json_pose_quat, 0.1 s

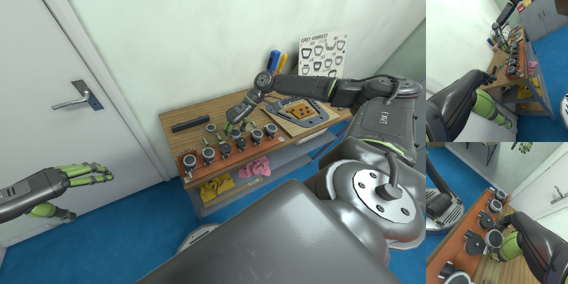R 395 -331 90, -2 0 -100, 10 100 0, 41, tips 15 19 124, 24 75 125, 6 76 125, -10 42 56, -22 42 51. L 334 170 197, 10 -29 -95, -33 89 -31, 96, tips 15 12 123, 21 -106 124, 4 -106 125, -13 -107 122, -28 -104 102. Base. Head -30 52. Camera 86 -38 554, 53 -31 -79, -50 -87 0
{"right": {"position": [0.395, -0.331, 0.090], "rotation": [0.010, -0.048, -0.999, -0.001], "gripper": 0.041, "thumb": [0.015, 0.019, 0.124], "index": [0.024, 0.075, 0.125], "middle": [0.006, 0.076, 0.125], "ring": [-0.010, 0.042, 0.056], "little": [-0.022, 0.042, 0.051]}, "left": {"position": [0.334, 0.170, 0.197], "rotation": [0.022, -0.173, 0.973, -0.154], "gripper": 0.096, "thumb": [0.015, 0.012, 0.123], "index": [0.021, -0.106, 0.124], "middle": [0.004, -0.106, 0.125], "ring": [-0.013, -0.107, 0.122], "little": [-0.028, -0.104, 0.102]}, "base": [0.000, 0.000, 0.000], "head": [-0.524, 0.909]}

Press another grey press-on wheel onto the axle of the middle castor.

{"right": {"position": [0.370, -0.348, 0.085], "rotation": [0.011, -0.078, -0.997, 0.000], "gripper": 0.026, "thumb": [0.019, 0.062, 0.108], "index": [0.021, 0.052, 0.119], "middle": [0.006, 0.053, 0.117], "ring": [-0.010, 0.043, 0.056], "little": [-0.021, 0.041, 0.051]}, "left": {"position": [0.334, 0.169, 0.197]}}
